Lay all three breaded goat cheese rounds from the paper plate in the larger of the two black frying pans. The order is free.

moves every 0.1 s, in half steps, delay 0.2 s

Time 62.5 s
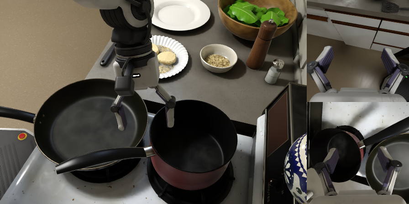C549 R495612332517590460402518498081e426513332 L394610543578562500493508401096e318504543

R553518599489448500500
R545524600491450499500
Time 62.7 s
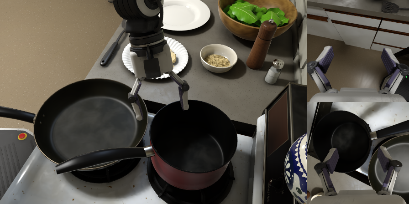C549 R502613341523588459404515478081e429514344 L393610543578562500493508401096e318504543

R539528605492452501500
R529532607492454501500
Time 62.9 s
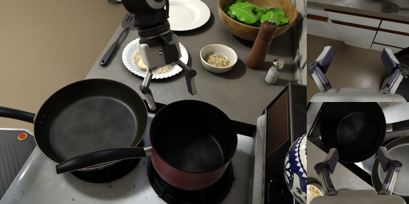C549 R508616351530587460409514461081e432517354 L393610543578562500493508401096e317504543

R522534607493456503500
R516538608494456502500
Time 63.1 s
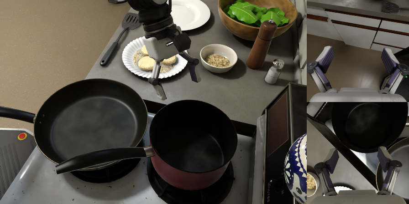C549 R512619362535586462416511446081e433520364 L393610543578562500493508401096e317504544

R509540606496458501500
R503542606496458501500
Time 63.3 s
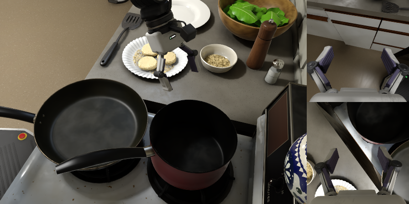C549 R514623373540585465426508434081e434524372 L393610543578562500493508401096e317504544

R497540604496460501500
R490544607496462501500
